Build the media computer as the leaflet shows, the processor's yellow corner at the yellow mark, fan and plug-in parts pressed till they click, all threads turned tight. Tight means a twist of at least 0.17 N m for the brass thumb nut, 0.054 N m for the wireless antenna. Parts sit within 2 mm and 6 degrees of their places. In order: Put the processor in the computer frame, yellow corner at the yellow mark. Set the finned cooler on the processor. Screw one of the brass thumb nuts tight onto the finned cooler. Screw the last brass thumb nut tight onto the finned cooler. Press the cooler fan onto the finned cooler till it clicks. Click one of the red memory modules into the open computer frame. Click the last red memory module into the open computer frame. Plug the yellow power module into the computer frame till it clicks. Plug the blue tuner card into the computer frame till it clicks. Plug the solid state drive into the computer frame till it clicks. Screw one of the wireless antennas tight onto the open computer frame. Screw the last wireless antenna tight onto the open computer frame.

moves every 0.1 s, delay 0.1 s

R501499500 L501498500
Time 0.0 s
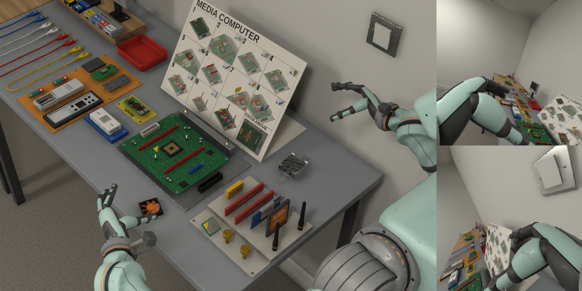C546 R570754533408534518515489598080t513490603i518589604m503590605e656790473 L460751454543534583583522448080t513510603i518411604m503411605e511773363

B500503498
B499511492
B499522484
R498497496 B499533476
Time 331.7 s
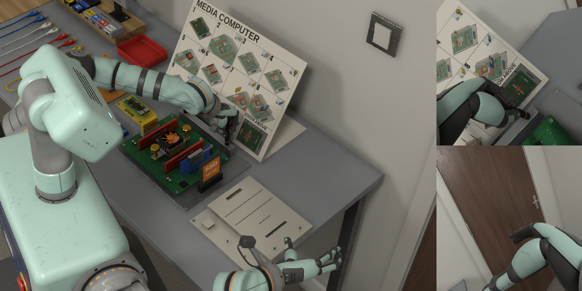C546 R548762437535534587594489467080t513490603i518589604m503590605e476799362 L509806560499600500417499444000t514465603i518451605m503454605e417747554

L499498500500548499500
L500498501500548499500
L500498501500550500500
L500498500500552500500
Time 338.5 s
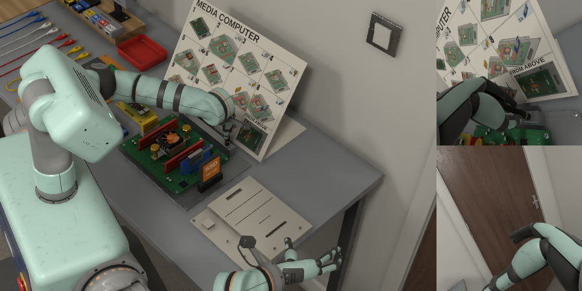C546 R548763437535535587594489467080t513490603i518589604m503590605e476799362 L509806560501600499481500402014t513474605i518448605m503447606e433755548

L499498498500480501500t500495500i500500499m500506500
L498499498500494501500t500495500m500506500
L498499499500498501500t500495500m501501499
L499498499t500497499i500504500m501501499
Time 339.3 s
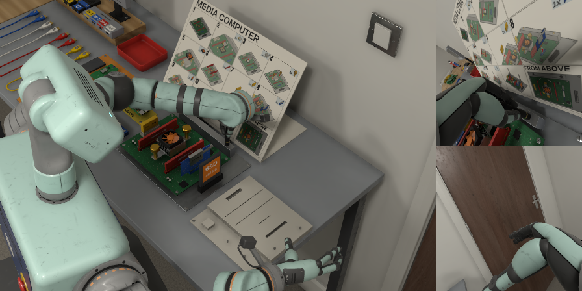C546 R549763437535534587594489467080t513490603i518589604m503590605e476799362 L510806560500600500523500403001t513467604i518450606m504456605e440757544

L497498499500553500500m500503499
L498498499500553500500m500502499e461481516
L498499499500553500500i499511496m500501499
L498499499499553500500
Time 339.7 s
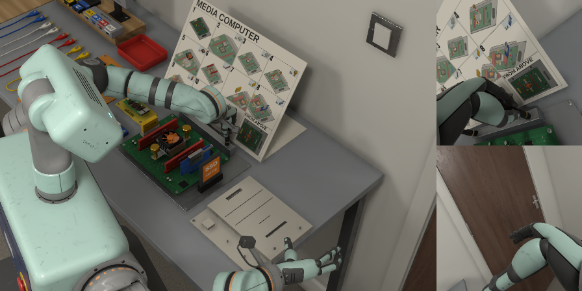C546 R548762437535534587594489467080t513490603i518589604m503590605e476799362 L509806560500600501449500414000t513466604i518450606m503458605e424751551

L498499499499554500500
L499498500499552500500i500510496
L499498500499548500500
L500498501500547500500t499492497i500512496m500499501
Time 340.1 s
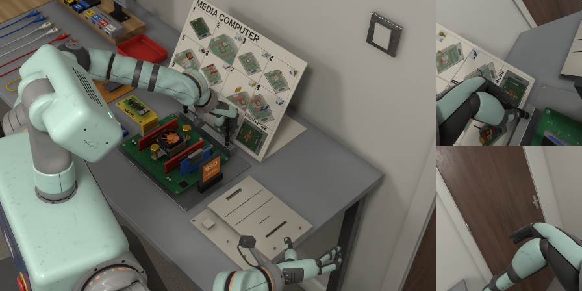C546 R548763437535534587594489467080t513490603i518589604m503590605e476799362 L508806560499600501405499468000t514464603i517450606m503458604e415742555

L500498501500549500500
L501497500500553499500t499492497i499509497m501500500
L501497500500554499500
L501497499500554500500
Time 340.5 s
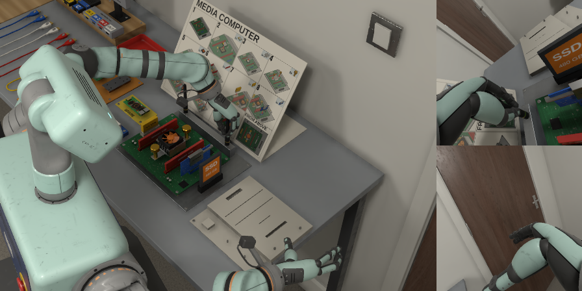C546 R548763437535534587594489467080t513490603i518589604m503590605e476799362 L508806561500600501412499548000t516463603i519452605m503460603e422745554

L501497498500554500500
L501497497501548500500
L500497497501528501500
hold
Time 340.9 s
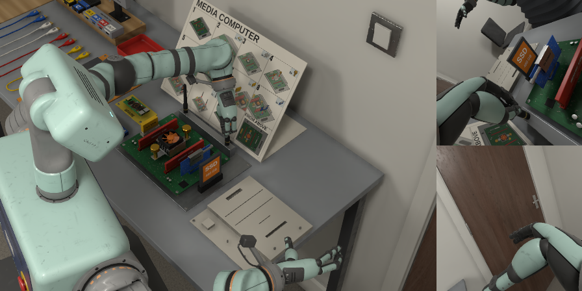C546 R548763438535535587594489467080t513490603i518589604m503590605e476799362 L509806561501600499463501593000t519462603i519451606m504463602e445747546

L498497497
Lt493493498i499509497
hold
L499497498500500500500
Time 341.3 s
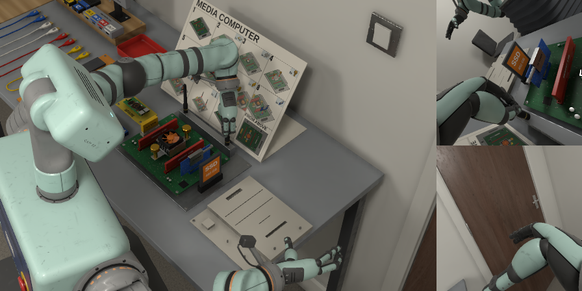C546 R548763438535535587594489467080t513490603i518589604m503590605e476799362 L509806561501600499478501598000t520462603i518451605m504464601e449747545

hold
L499498497
hold
Lt494495498i499507498
L499497497t498498499i500502499m500499500
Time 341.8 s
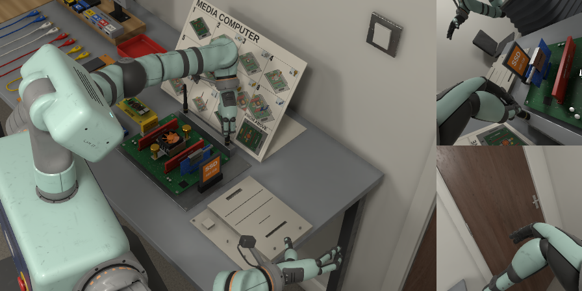C546 R548763437535535587594489467080t513490603i518589604m503590605e476799362 L509806561501600499478502597000t520461603i519451606m504463602e449747545

L499497497502500501500t500501500i500499500
Lt500501500i500499500m500498500
L498498497501497500500t499502500i500498500m500497501
L497500497503482497500t498502500i500498500m500496501
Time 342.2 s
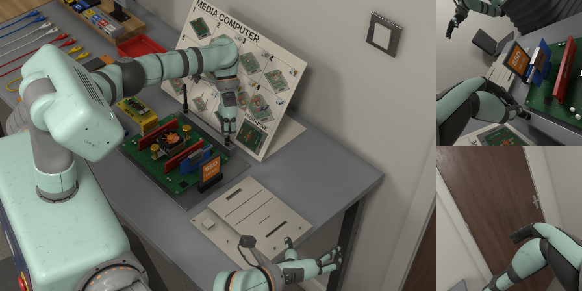C546 R548763437535535587594489467080t513490603i518589604m503590605e476799362 L509806561501600500477501597000t522463604i519450606m504464601e448747545

L496502497504466493500t497507500i500495499m500489502
L495504497505459492500t493515500i499490499m500480503
L496505497507457492500t491518500i499493500m500475504
L497505496509456493500t494511500i499497500m500476503
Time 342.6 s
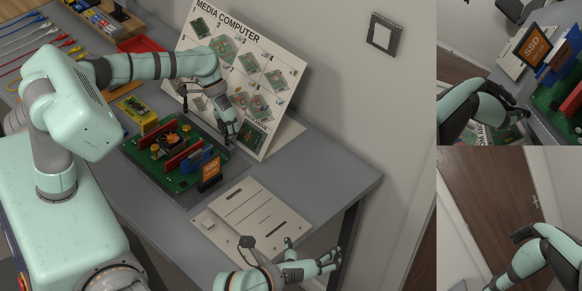C546 R548762437535534587594489467080t513490603i518589604m503590605e476799362 L509807561507600507439499579007t519470604i519445605m504456601e428749551

L499503495509457494500t497503500m499491501
L501503493508460495500t499499501m499502501e485499501
L502503494509461497500m500506501e494519493
L503503496510459498500m500505500
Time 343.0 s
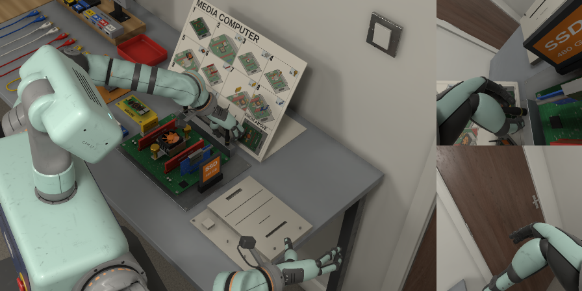C546 R548763437535534587594489467080t513490603i518589604m503590605e476799362 L508810560503597526402498520028t513480604i518441605m503438605e414747554

L503502499511457499500
L502500500508470500500m500501500
L501497499504488500500
L499498499502497500500
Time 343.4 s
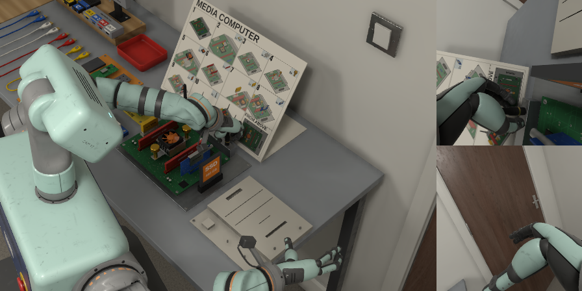C546 R548763437535535587594489467080t513490603i518589604m503590605e476799362 L509812560490593535404500472025t513479605i518441605m503441605e418759548

Lt500498500i500501500m500501500
L499498500501499500500t500494500i500504500m500505500
hold
L500498499500499500500t500494500i500504500m500505500
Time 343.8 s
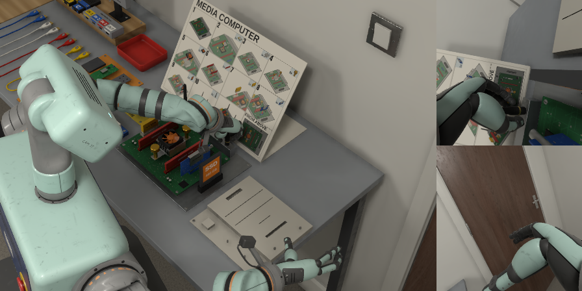C546 R548762437535534587594489467080t513490603i518589604m503590605e476799362 L509811560489593536405500469022t513478605i518443605m503443605e419760548

L500498499500499500500t500494500i500504500m500505500
L500498499500499500500t500495500i500504500m500505500
L499499499500499500500t500495500i500504500m500505500
L499499499500499500500t500499500i500505500m500501500
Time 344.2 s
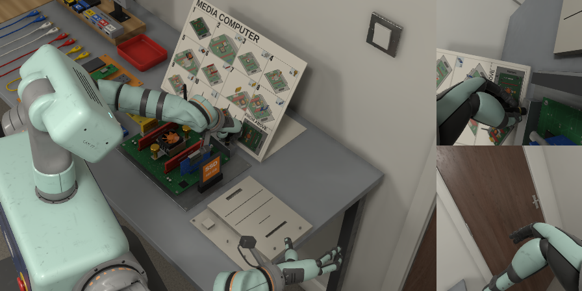C546 R548763437535534587594489467080t513490603i518589604m503590605e476799362 L509811560488593535405500467009t513471605i518448605m503449606e419760548

L499498499500498500500t500493498i500503499m500502499
Lt501486494i499508497m500505497
Lt502482492i499510495m500507496
L499498500500511500500t501486495i499508497m501506498
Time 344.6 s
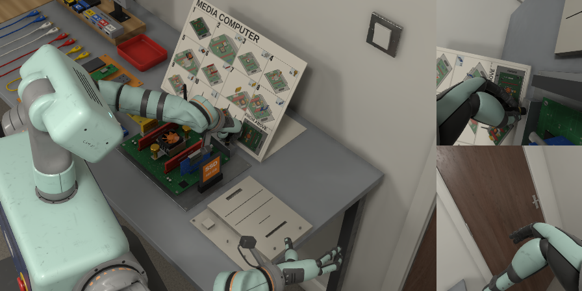C546 R548763437535534587594489467080t513490603i518589604m503590605e476799362 L509811560487593535406500466006t513468604i518449605m503450605e420761547

L498498500500525500500t501487495m501505498
L497498500501533500500t501486495i500508497m501505498
L497499499500535500500t500484493i500510496m500506497
L497499499499535500500t499483493i500512496
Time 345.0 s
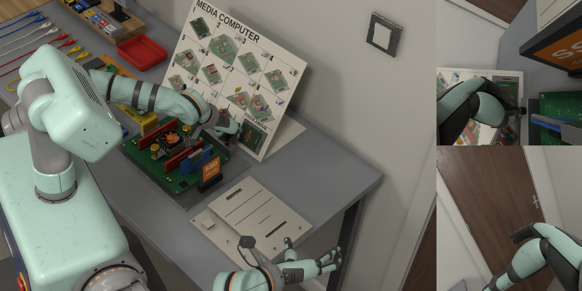C546 R548762437535534587594489467080t513490603i518589604m503590605e476799362 L509811560498592538400500496006t515468604i517448605m503451605e415755551

L498499499499535500500t498485494
L498498501500534500500t497490496i499508497
L498498502501534500500t497488495i499508497
L499498502501534500500t496486494i499509496m501507496
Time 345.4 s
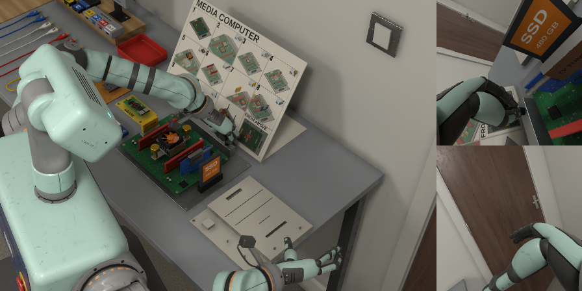C546 R548763437535534587594489467080t513490603i518589604m503590605e476799362 L508812560519593532415499552003t516466603i518450605m502450605e414743555

L500498501500535500500t496485494i499512496m501508496
L500498501500536500500t494486494i499513495
L500498500500535499500
L501498499500524499500t492489495m502508496
